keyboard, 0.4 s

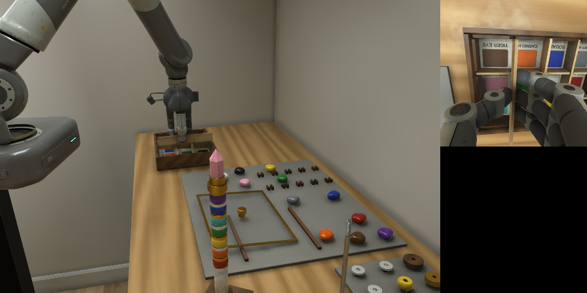R -147 391 1187, -2 99 11, -18 -12 98, 0, tips 0 -12 175, 30 9 178, 0 9 178, -30 9 178. Base. Camera 486, -1 35 94, 100 3 0

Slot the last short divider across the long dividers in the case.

> a3 f4 w1 q1
